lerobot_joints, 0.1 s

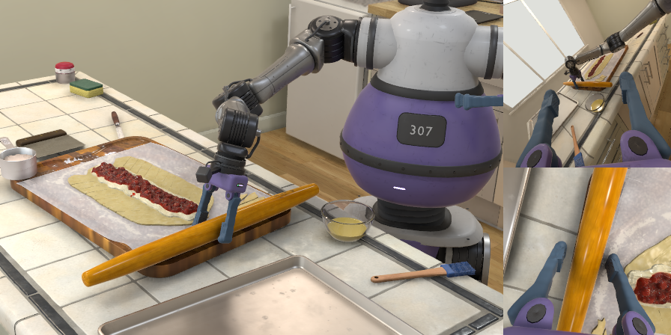R joints 64 33 -46 63 -137 89 50, 679 -386 53, 30 -16 -94, -56 -83 -4, 64. L joints 34 33 -16 122 103 -61 134, 425 79 283, 13 -99 -7, -95 -10 -29, 100. Torso joints 272. Camera 2016 -8 797, -89 -20 -40, -23 97 2
{"right_j1.pos": 64.4, "right_j2.pos": 33.3, "right_j3.pos": -46.3, "right_j4.pos": 62.8, "right_j5.pos": -137.0, "right_j6.pos": 89.4, "right_j7.pos": 50.1, "right_grip.pos": 64, "left_j1.pos": 34.3, "left_j2.pos": 32.7, "left_j3.pos": -15.8, "left_j4.pos": 122.1, "left_j5.pos": 103.0, "left_j6.pos": -60.8, "left_j7.pos": 133.8, "left_grip.pos": 100, "t1.pos": 271.8}

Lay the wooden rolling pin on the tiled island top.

{"right_j1.pos": 64.4, "right_j2.pos": 33.3, "right_j3.pos": -46.3, "right_j4.pos": 62.8, "right_j5.pos": -137.0, "right_j6.pos": 89.4, "right_j7.pos": 50.1, "right_grip.pos": 24, "left_j1.pos": 34.3, "left_j2.pos": 32.7, "left_j3.pos": -15.8, "left_j4.pos": 122.1, "left_j5.pos": 103.0, "left_j6.pos": -60.8, "left_j7.pos": 133.8, "left_grip.pos": 100, "t1.pos": 271.8}
